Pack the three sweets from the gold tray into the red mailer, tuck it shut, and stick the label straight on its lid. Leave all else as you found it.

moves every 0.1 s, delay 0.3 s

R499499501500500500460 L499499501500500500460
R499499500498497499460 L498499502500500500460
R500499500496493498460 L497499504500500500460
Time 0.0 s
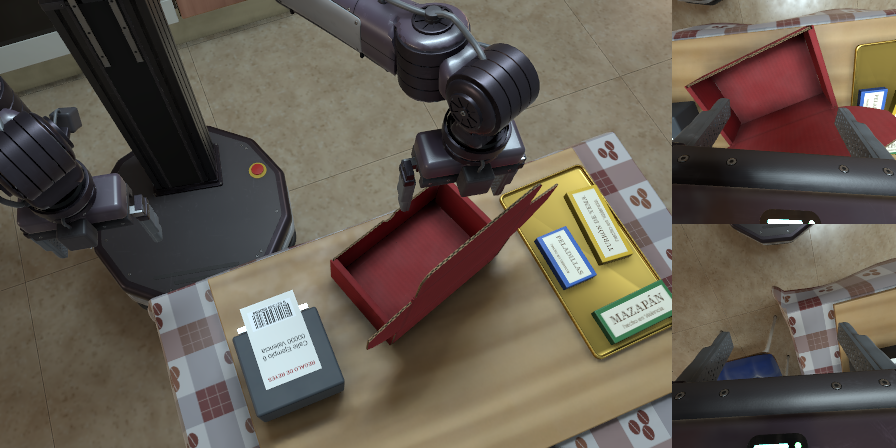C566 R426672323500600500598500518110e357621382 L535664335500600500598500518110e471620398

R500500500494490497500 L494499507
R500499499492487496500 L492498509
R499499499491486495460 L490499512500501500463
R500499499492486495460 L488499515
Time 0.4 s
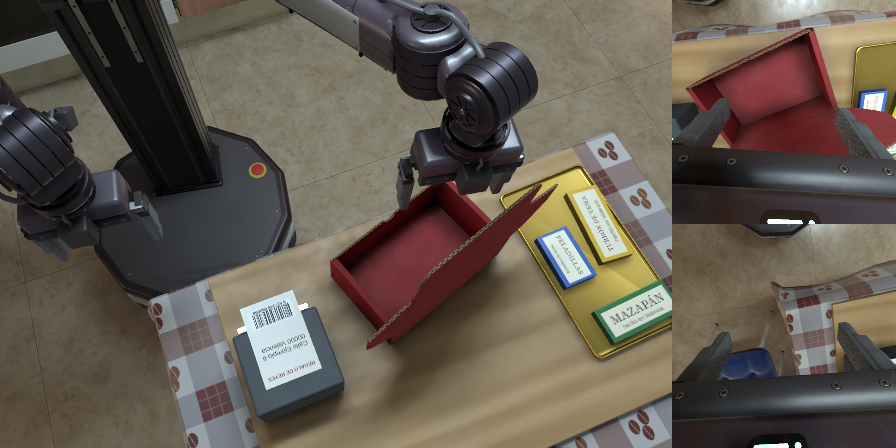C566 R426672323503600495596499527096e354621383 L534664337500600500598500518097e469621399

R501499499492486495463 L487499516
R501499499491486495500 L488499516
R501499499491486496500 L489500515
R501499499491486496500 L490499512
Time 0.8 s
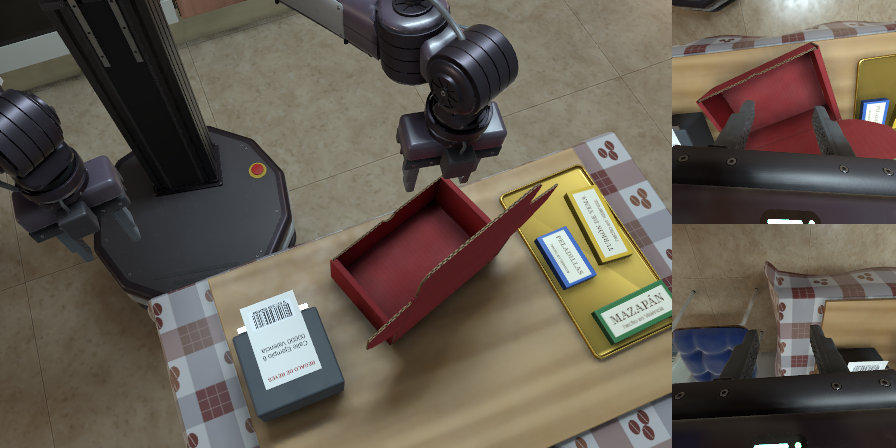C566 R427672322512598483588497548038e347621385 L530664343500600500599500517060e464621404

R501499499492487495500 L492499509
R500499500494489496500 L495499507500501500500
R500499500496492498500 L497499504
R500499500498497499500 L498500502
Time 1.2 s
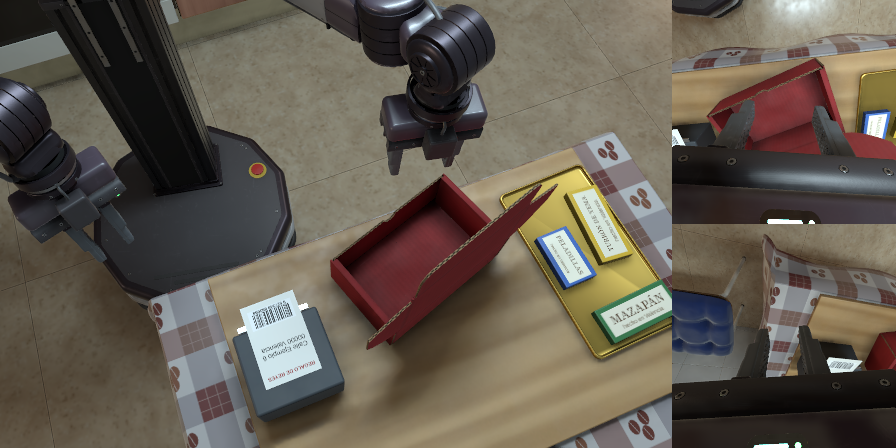C566 R427672322523594474575500566030e338620384 L526664348500600500599500517060e459621408

hold
hold
hold
hold
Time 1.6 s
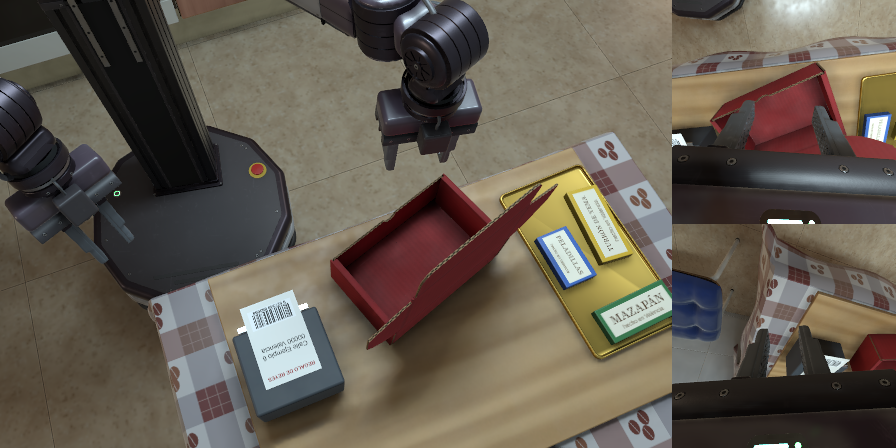C566 R428671321527592472571501571030e336620384 L525664349500600500599500516060e458621408

hold
R498499502 L498498501
hold
R498500501
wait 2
B500501500
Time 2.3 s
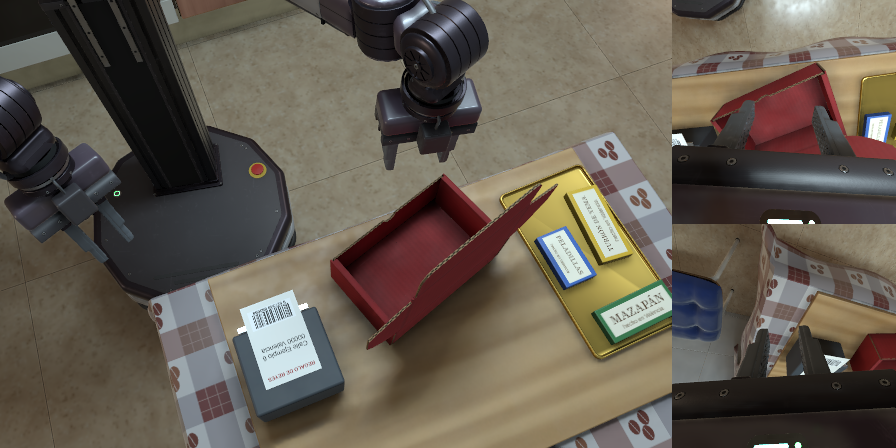C566 R428671322527592472571501570030e336620385 L525664349500600500599500516060e458621409

B502506502
L499499501 B505515504
B508525507
B511535510
B514543512
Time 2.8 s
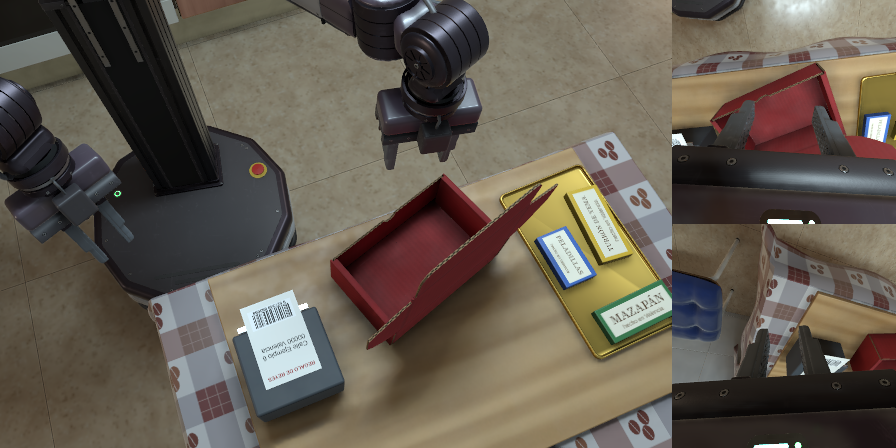C566 R429671321527592472571500571030e339620384 L526663349500600500599500517060e461621409

B516549513
B517553515
B517555516
B517556516
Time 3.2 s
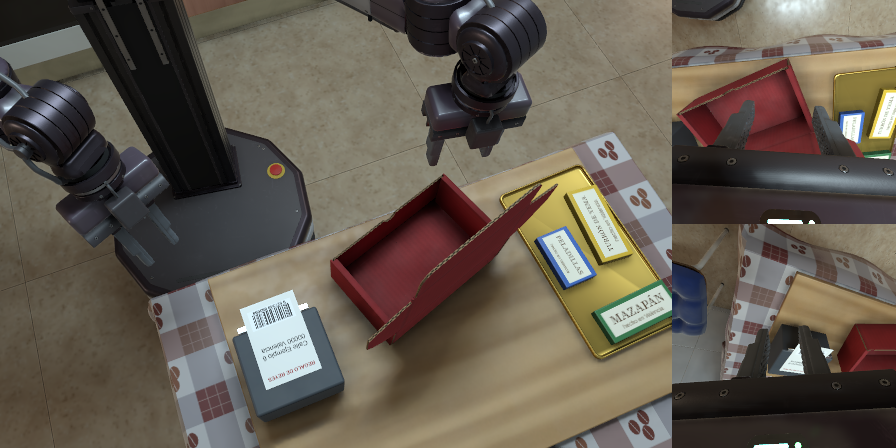C566 R450671320528592473568500573030e360620379 L546664351500600500598500520060e481621408

B517555515
B517552514
B515547513
B513541511
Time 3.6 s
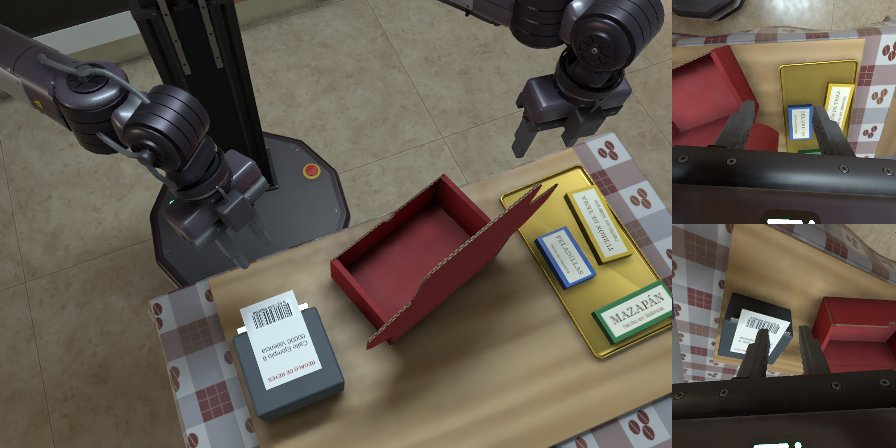C566 R480671319529592475565500576030e387620374 L575664355500600500597500524060e507621409

B510532509
B508523507
B505514504
hold
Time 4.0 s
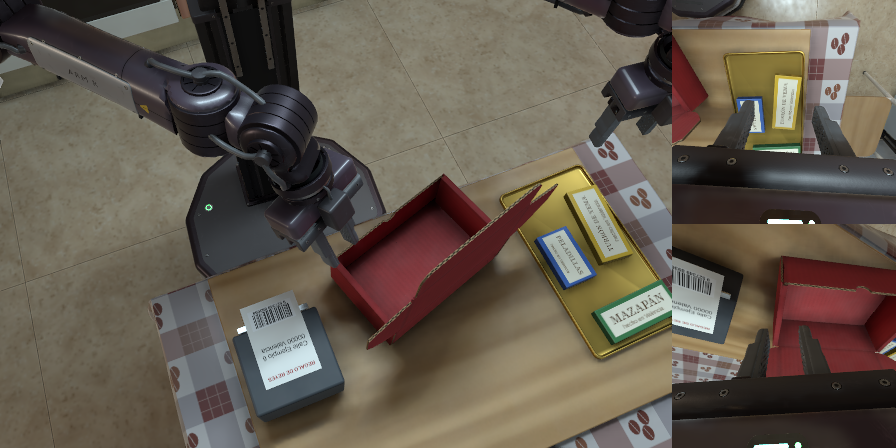C566 R505672320530592476562501579030e408620371 L599664359499600500596501528060e526621411

hold
hold
hold
hold
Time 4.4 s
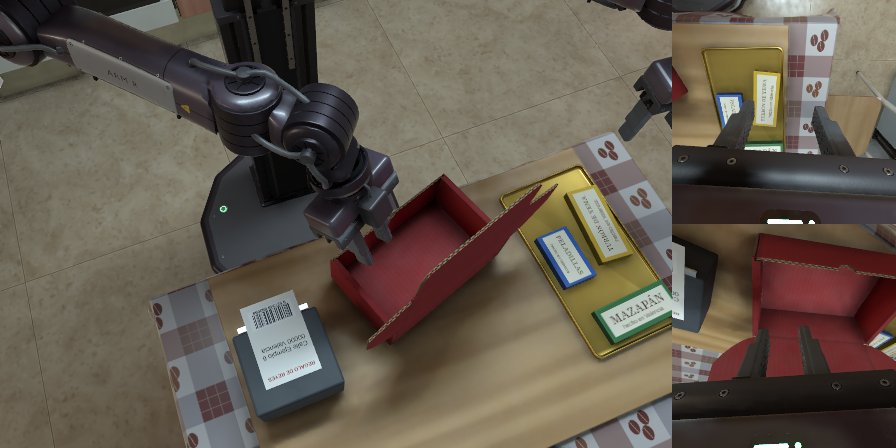C566 R511671320530592476561501579030e412620371 L604664360499600500596501529060e530621411

R498498495497496499500 L500509495
R492495488494491497500 L498520489
R488494484492488495500 L496531482
R487493483491486495500 L495539476
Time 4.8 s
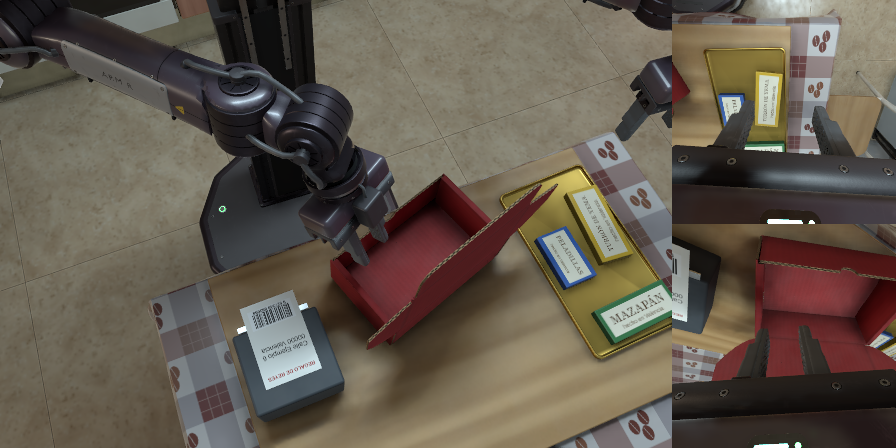C566 R511671320531592476560501580030e411619370 L604664360500600500596500529060e530621411

R486492481491485495500 L495543475500501499500
R487492481491485494500 L496542476
R487493482491486494500 L497534481
R487492482491485495500 L498523488
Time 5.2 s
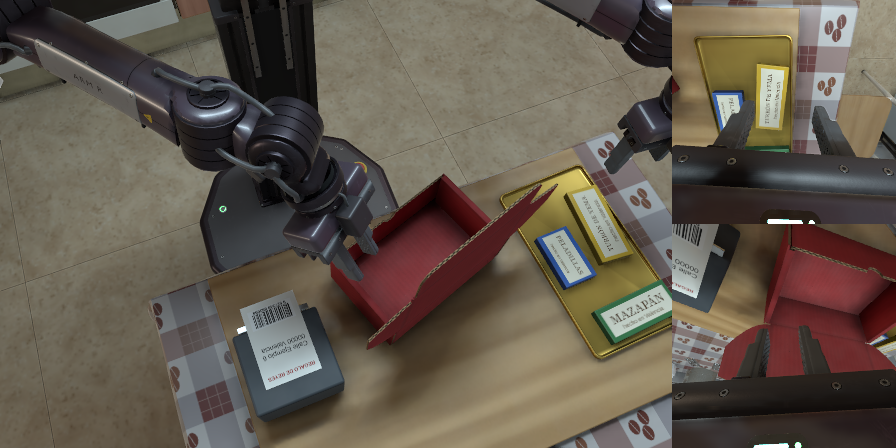C566 R506669312542586472544508589030e403617371 L602680351500600501596500529060e535621410

R486491482491485495500 L498511494
R486491482492485494500 L499502499
R485490483493484494500
R485490482494484494500
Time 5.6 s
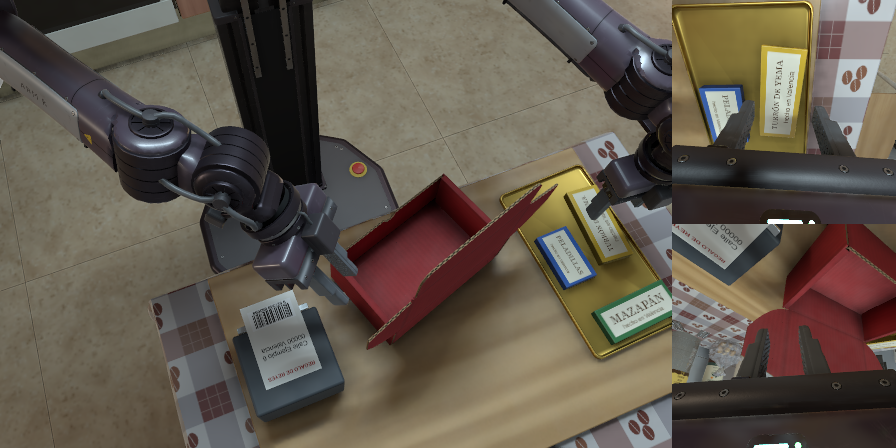C566 R501665304555578471523518595030e395614367 L602694344500600501596500528060e539621407

R489491483496485496500
R494493486499485498500
R501495489503484500500
R506497491506484503500
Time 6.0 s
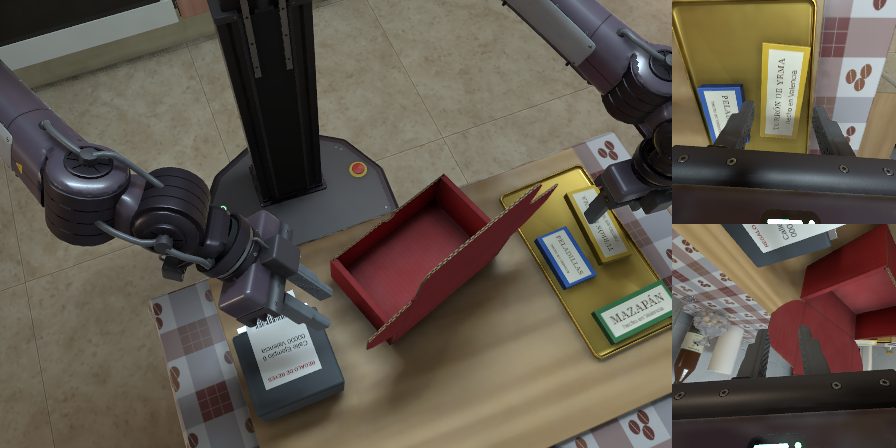C566 R494661296568571479502527596030e390609359 L601694344500600500596500528060e539621407

R508498491507484504500
R508498492507484504500
R508497492507484504500
R508497493507483504500e531476453
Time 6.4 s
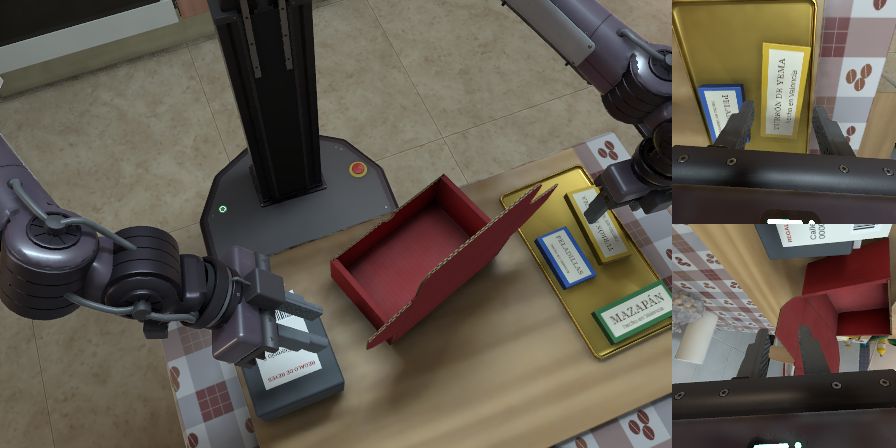C566 R495660290569572499478522595030e397607342 L601694343500600500596500528060e539621407

R507497493507483504500e532467451
R505497491507484504500e539465456
R505496492506486504500e543465464
R504496493504489503500e543469474
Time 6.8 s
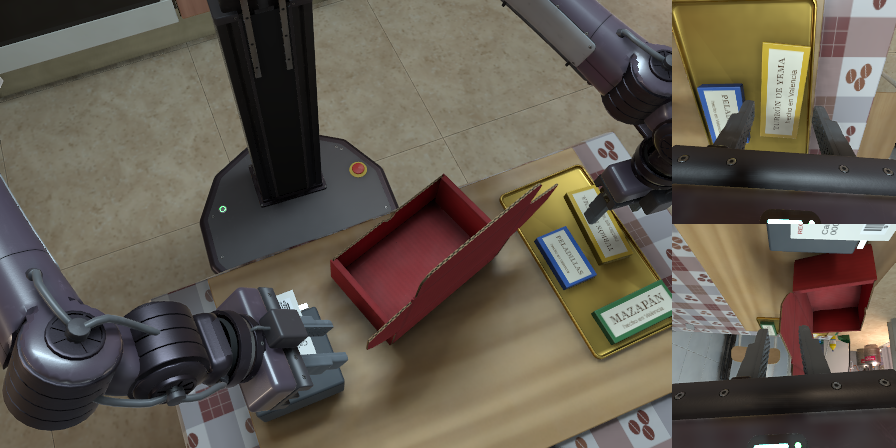C566 R499659286562574525454509588030e410597322 L602694343500600500596500528060e539621407

R501497496502494502500e529481486
R499499500
hold
hold
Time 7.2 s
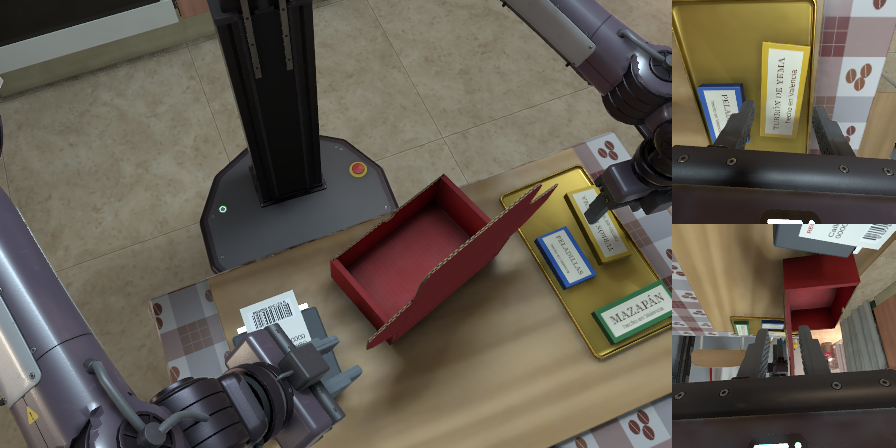C566 R501658282552574542437500578030e426585311 L602694343500600500596500528060e539621407

hold
L500500500
hold
R500499502
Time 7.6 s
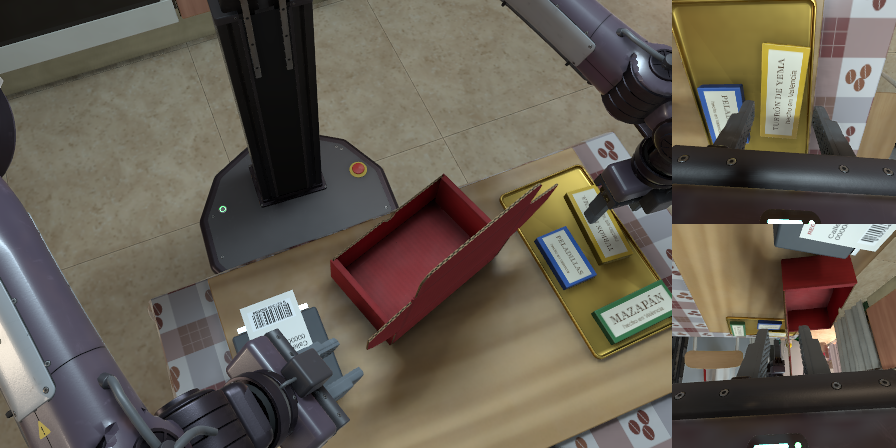C566 R501658282552574542437499578030e426585311 L601694344500600500596500528060e539621407

hold
hold
hold
R499499502 L498506500
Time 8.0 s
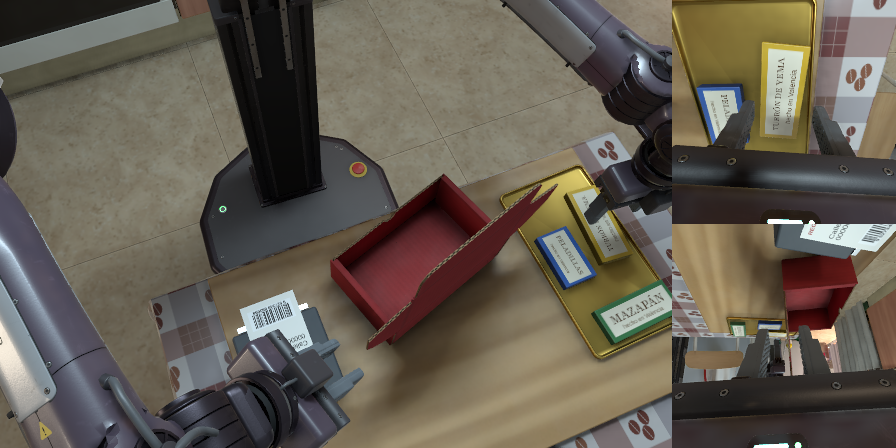C566 R501658282551575542437499578030e426585311 L602694343500600500596500528060e539621407

L498513500
L499516500
L499517501499500500497
L498515501499500500496
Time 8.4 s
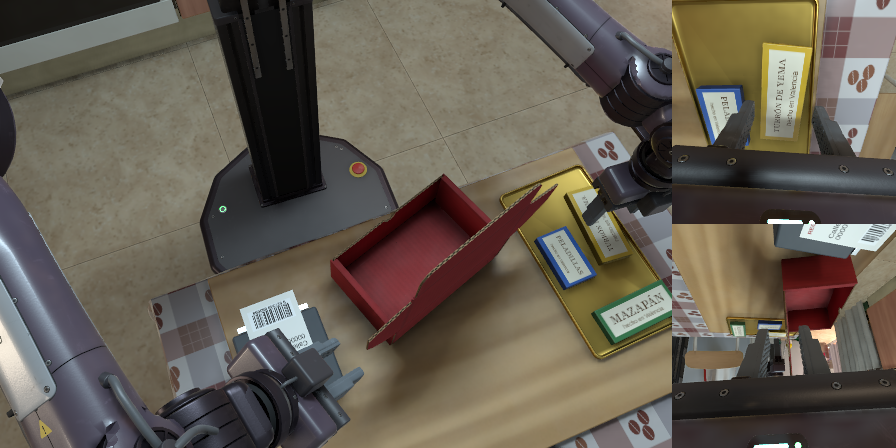C566 R501658283551575542437499578030e426585311 L601697343500600501596500528060e539621407

L498512501
L499507501
L500501500500500500497
hold
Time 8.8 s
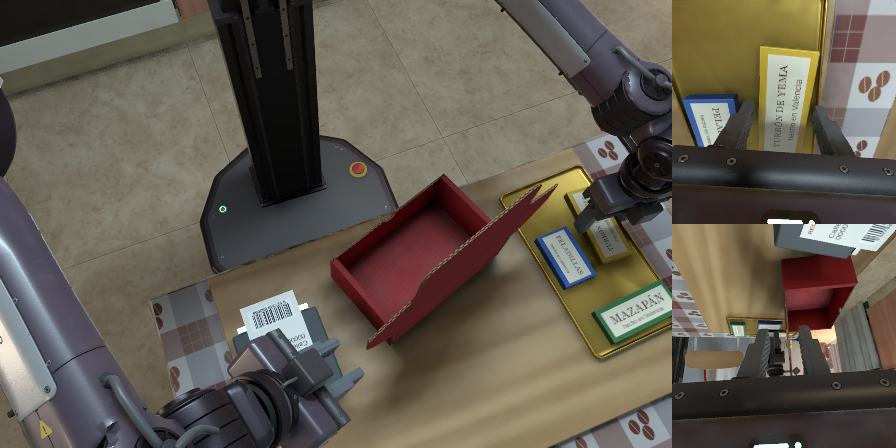C566 R501658283551575542437499578030e426585311 L601704343500600500596500528056e540621406

L499499501500500500497
hold
L499498501
L499490501
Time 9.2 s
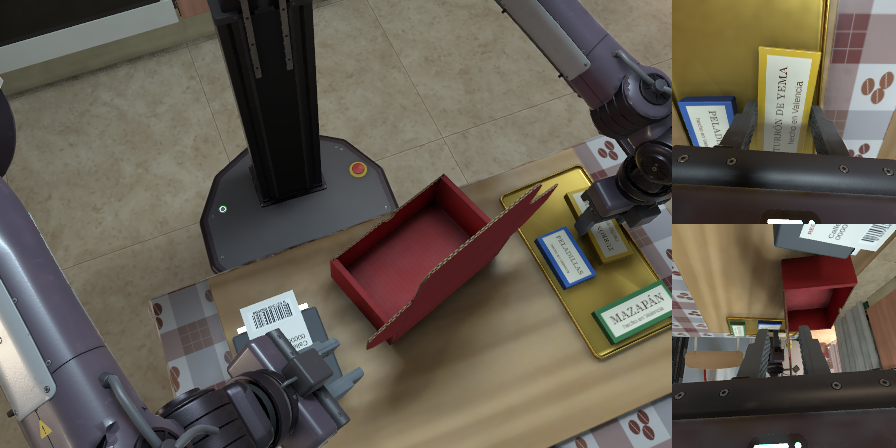C566 R501658283551575542437499578030e426585311 L601704343500600500596500528052e541621405

L496481502500502500500
L487475507500507500496
L477472512501512500509
L470476516501514500500
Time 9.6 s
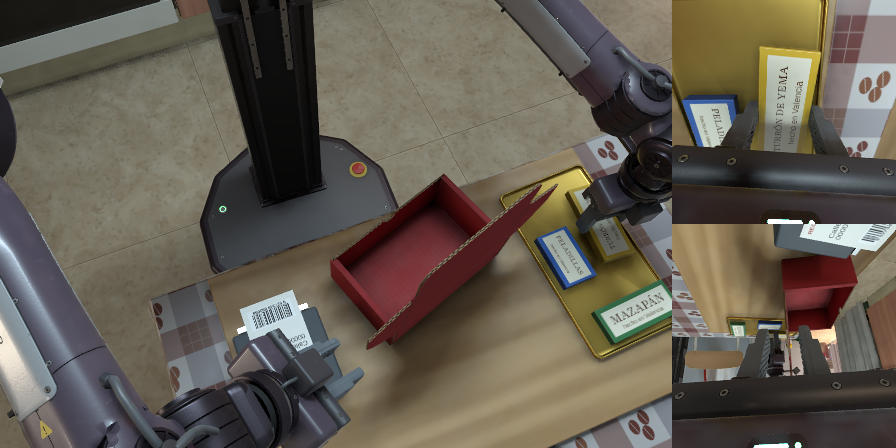C566 R501658283551575542437499578030e426585311 L600700344500600500596500527051e539621407

L467483518501516501497
L466488517501517501496
L466490516501517501509
L466490514501517501509
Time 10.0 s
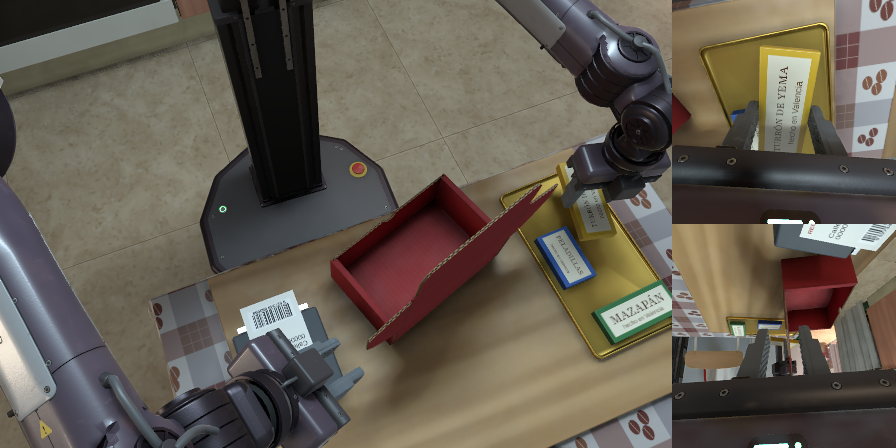C566 R501658283551574542437499578030e426585311 L588690350500600501600500506050e530621417

L465490512500517501509
L463489507500516501497
L462489501500516501496
L462490493499517500509
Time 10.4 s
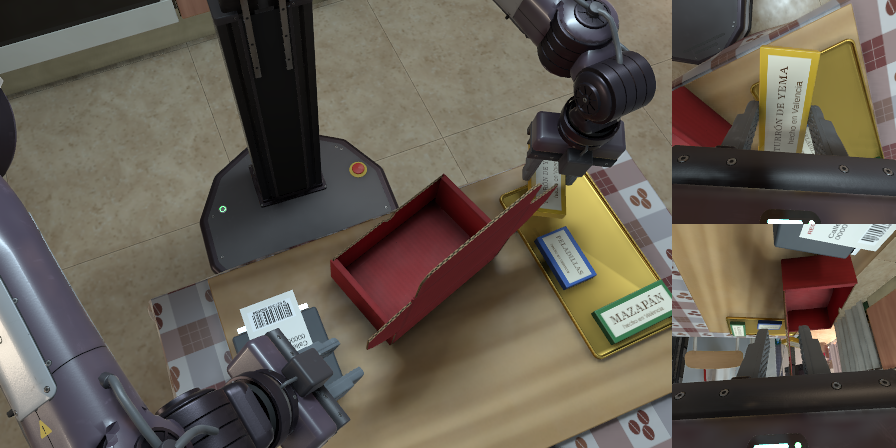C566 R501658283551574542437499578030e426585311 L573686356499600502598501480050e522618428

L462492485499517500509
L462494478499516501500
L462496473499516501500
L463499470499516500497
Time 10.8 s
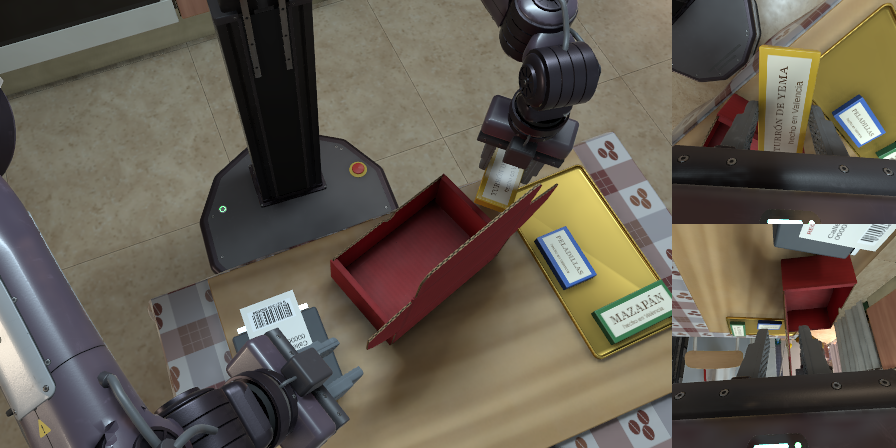C566 R501658283552574542437499578030e426585311 L556682353500600502589501455051e524616436

L464500469499516500509
L465502468499515500509
L468503469499514500500
L477504475499511500500
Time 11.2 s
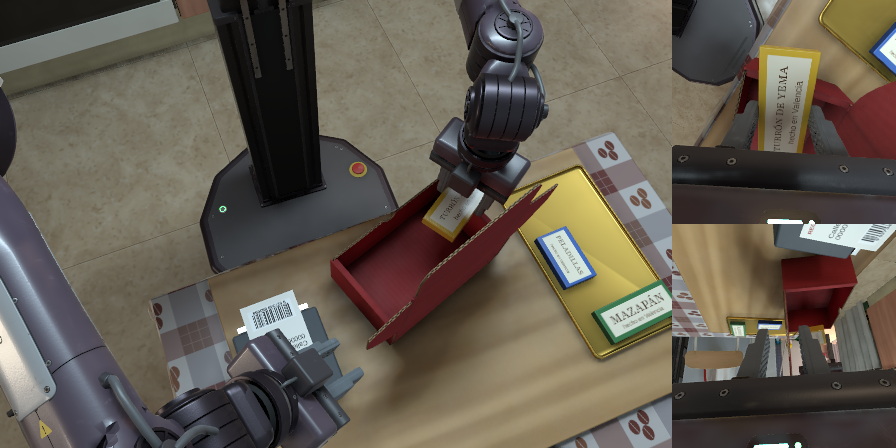C566 R501658283551574542437499578030e426585311 L539681340500600501575501434051e532619429

L486504482499507501500
L493502492
L498499498500501500500
hold
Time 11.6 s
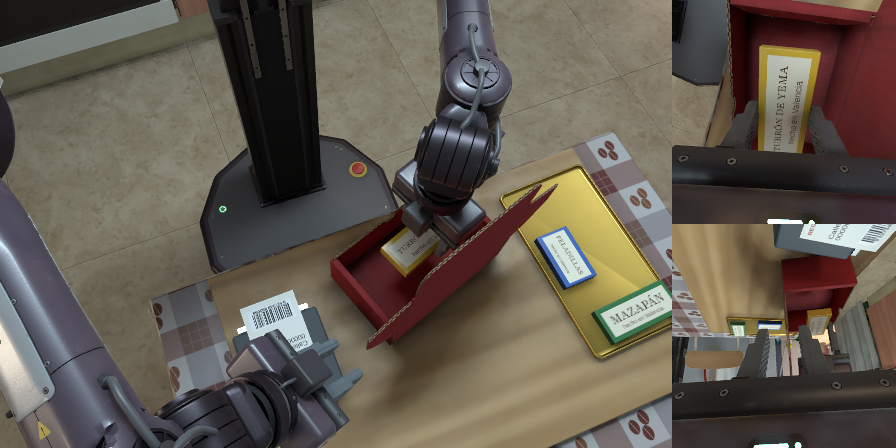C566 R501658282552574542437499578030e426585311 L529684328500600500563500423051e535621418

hold
hold
hold
hold
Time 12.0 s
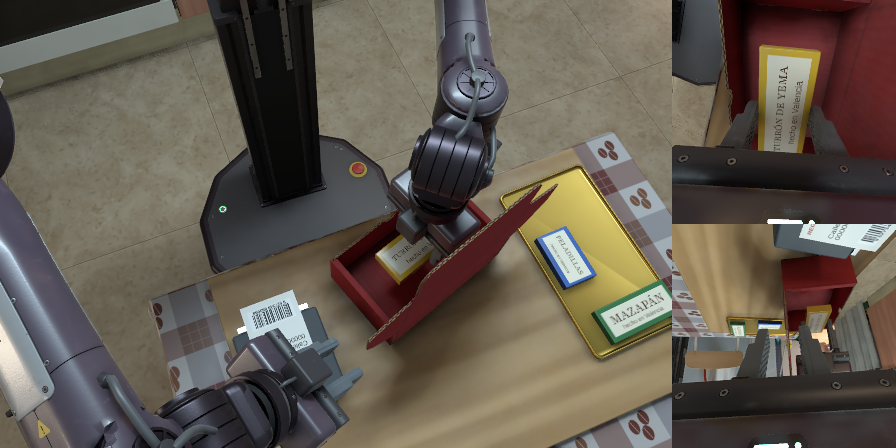C566 R501658283552574542437499578030e426585311 L528684327500600500563500422051e535621417

L500500502
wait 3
L500507501
L500516501
L500527501
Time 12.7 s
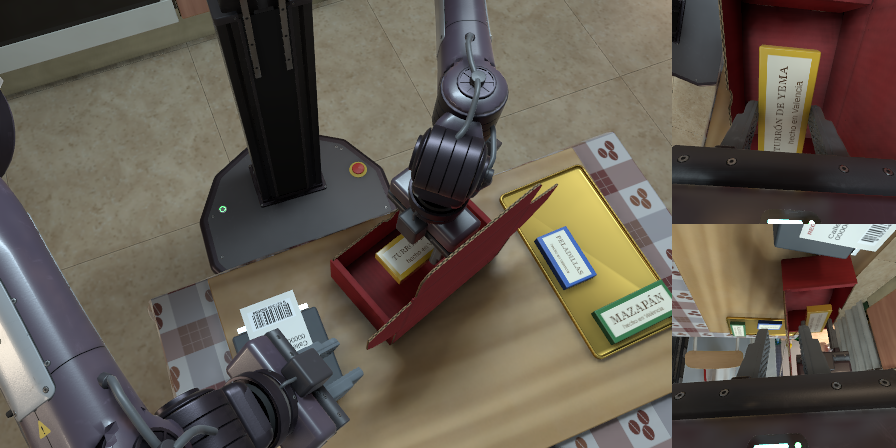C566 R501658283552574542437499578030e426585311 L528684328500600500563500422051e535621417

L501534500
L501532501
L500525501
L500517501
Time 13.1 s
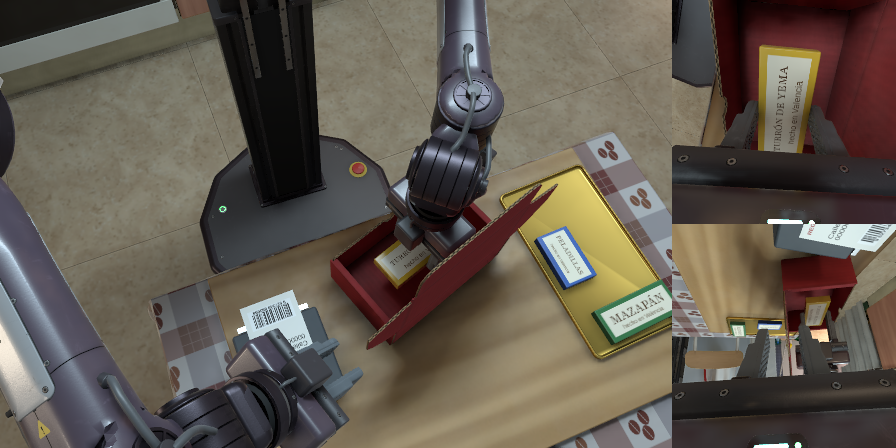C566 R501658283552574542437499578030e426585311 L528693328500600501563500422051e539621415

L500511501499500500511
L500505501
hold
hold
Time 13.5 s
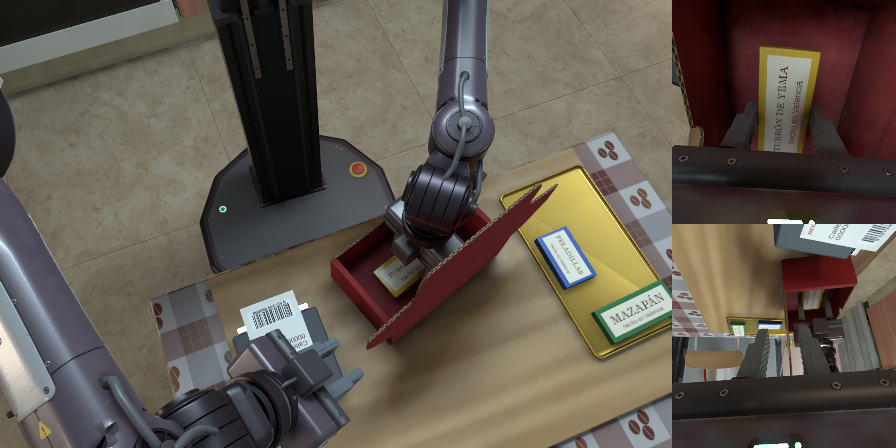C566 R501658282552574542437499578030e426585311 L528704328500600500563500422051e541621413

hold
hold
L500490502
L502480504
L509471512
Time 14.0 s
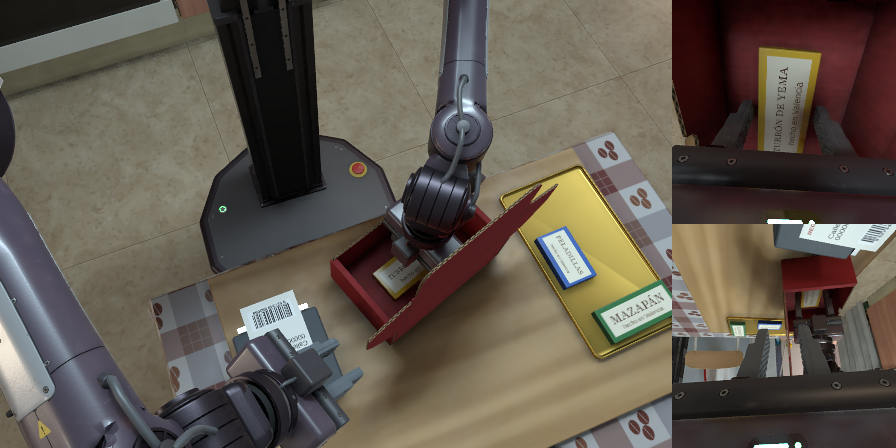C566 R501658283552574542437499578030e426585311 L528705328500600500563500422062e541621413

L518466520500501499497
L527469526499502499500
L532474529499503500500
L535479531500503500500
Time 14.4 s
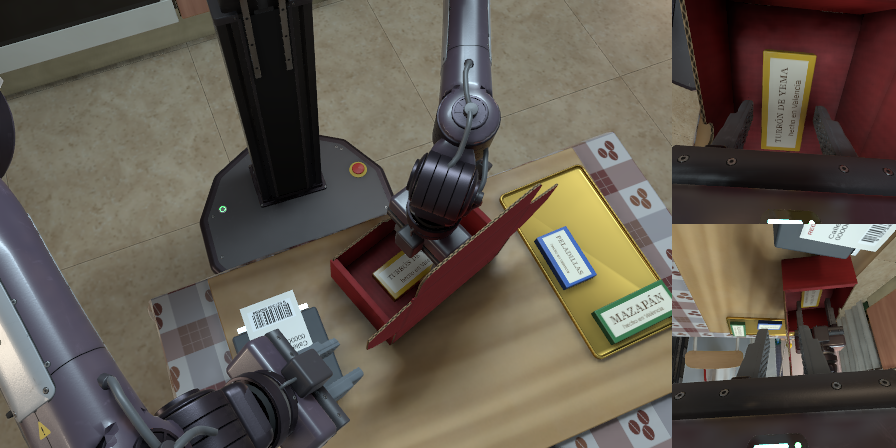C566 R501658282552574542437499578030e426585311 L531695331500600500562500422062e539621421

L537483531501503499500
L539486528500503499500
L542489523500503500500
L546493514500503500500
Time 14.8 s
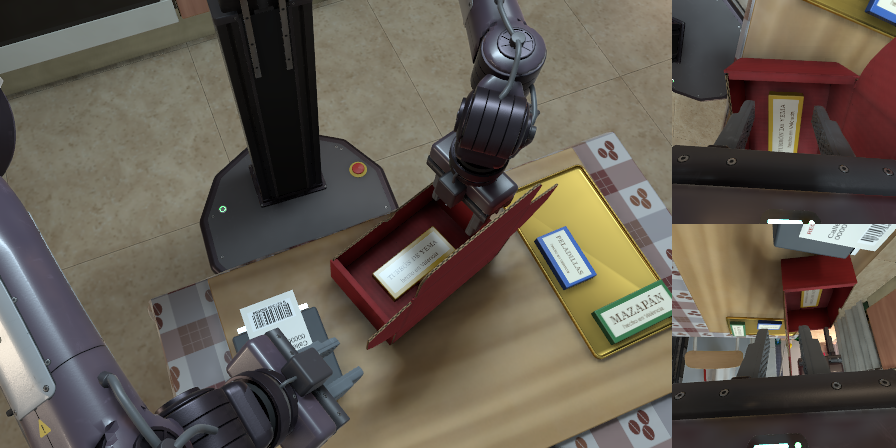C566 R501658283552574542437499578030e426585311 L546684343501600498559498419059e531618432

L547496503500503500500
L546499489501504500500
L543503478501504500500
L540505471500503499500
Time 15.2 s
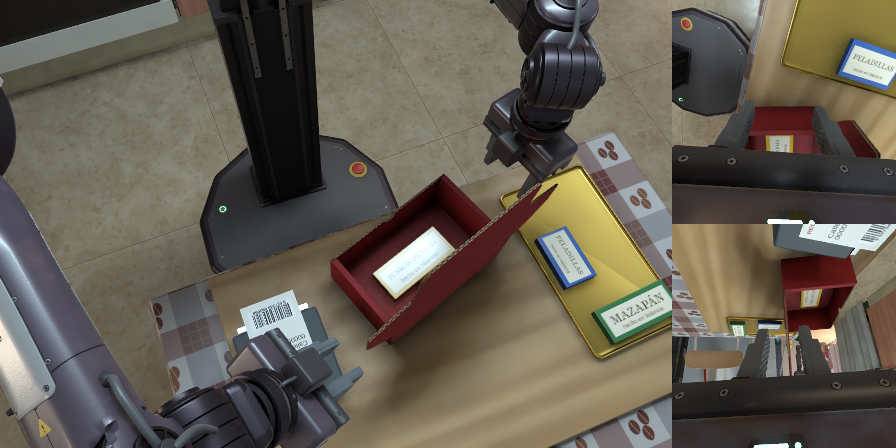C566 R501658283552574542437499578030e426585311 L565680351500600498555498416059e522619426

L536506467500503499500
L533508465500504500500
L531509463500504500500
L529510462500503499500
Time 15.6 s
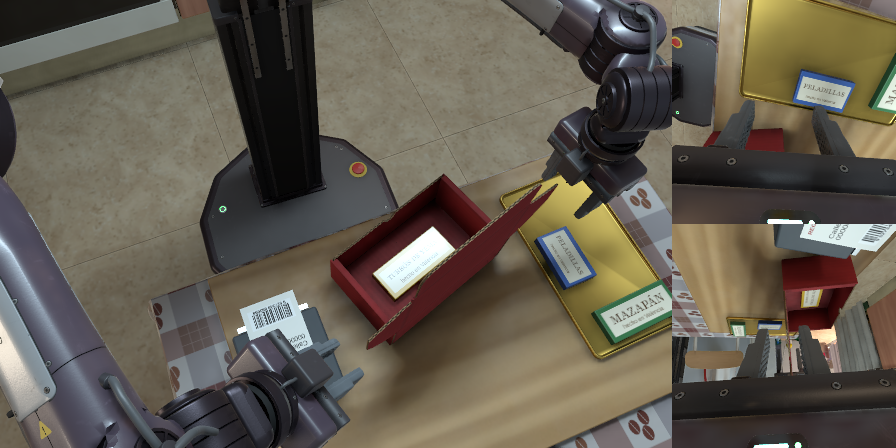C566 R501658282551575542437499578030e426585311 L584682341500600499550499414059e535622410

L528511462500503499500
L528513463500503500500
L526514465500503500500e534476460
L519512473500503499500e525477466
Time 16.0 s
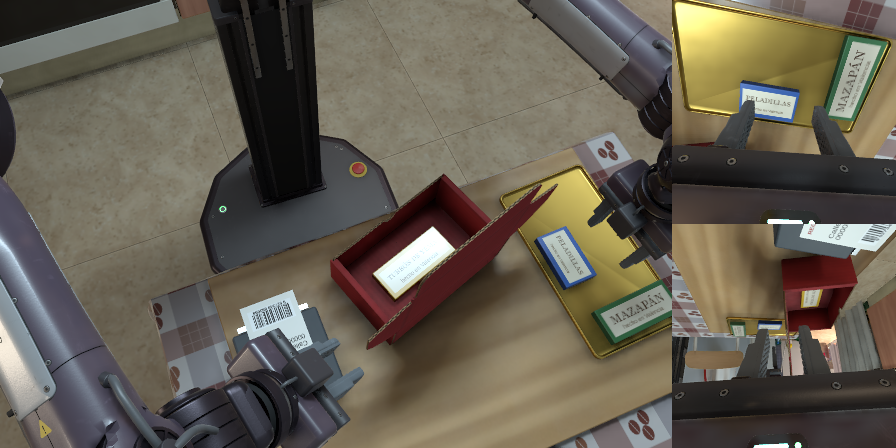C566 R501658282551575542437499578030e426585311 L598687323500600500545500411059e553617395

L511509483499502499500
L505504493
hold
hold
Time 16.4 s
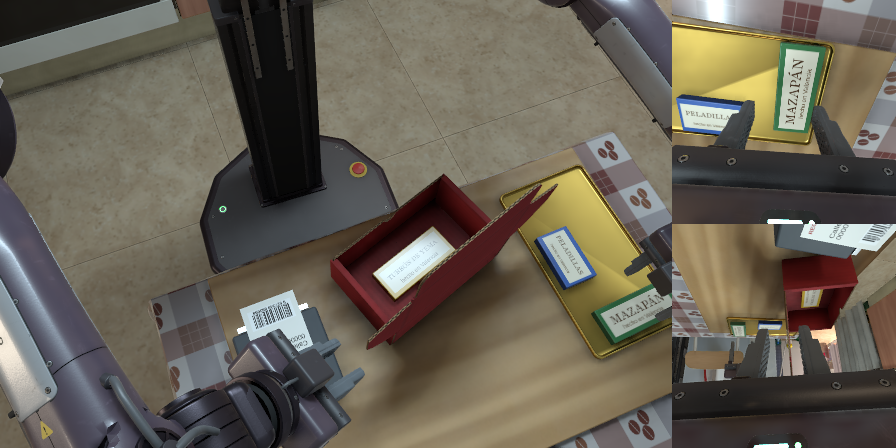C566 R501658282551575542437499578030e425585311 L608693309499600501541501409059e565608381

hold
hold
hold
L498498500
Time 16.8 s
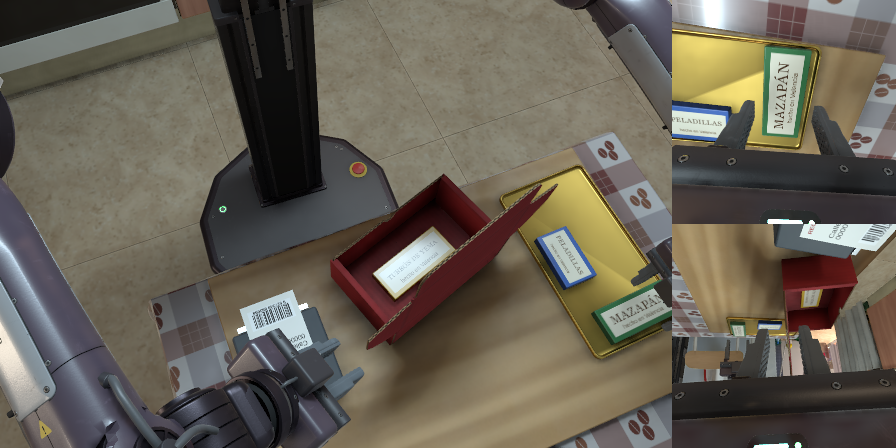C566 R501658283551575542437499578030e425585311 L609694308500600500541500409059e565608380

L497498500
hold
hold
hold
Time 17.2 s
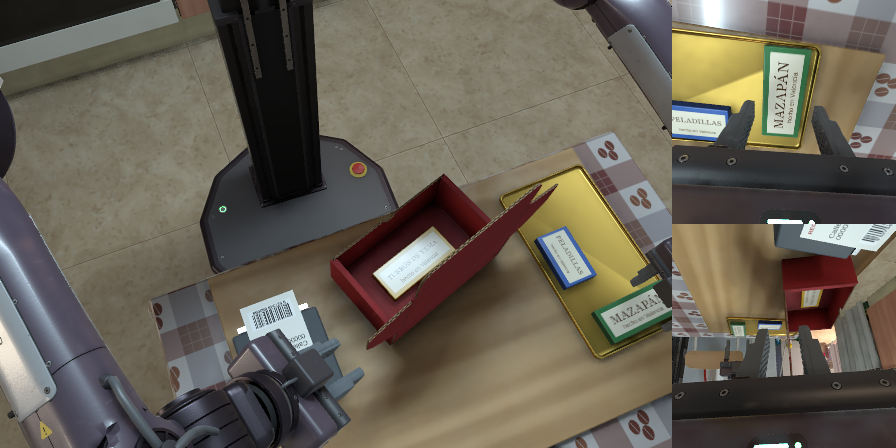C566 R501658282551575542437499578030e425585311 L609694308500600500541500409059e565608380

L499505502
L499512502
L499516502
L499516501500500500497
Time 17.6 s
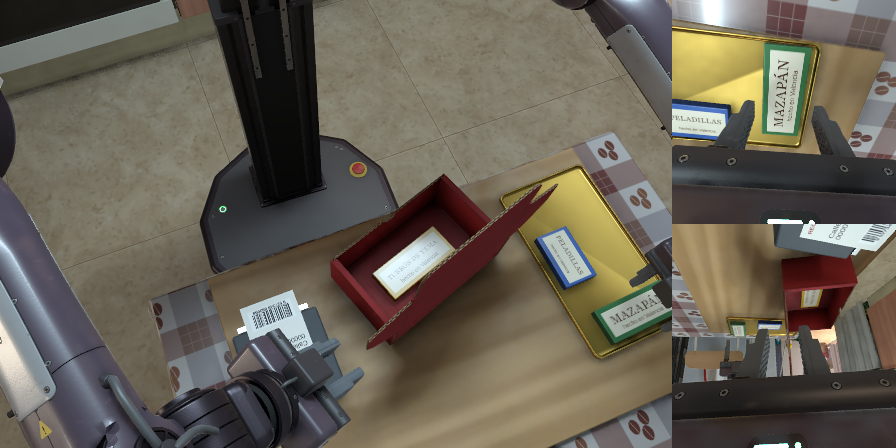C566 R501658283551575542437499578030e425585311 L608695308500600500541500409059e565608380

L499515502500500500496
L499511502
L499505502
L498500502500500499497
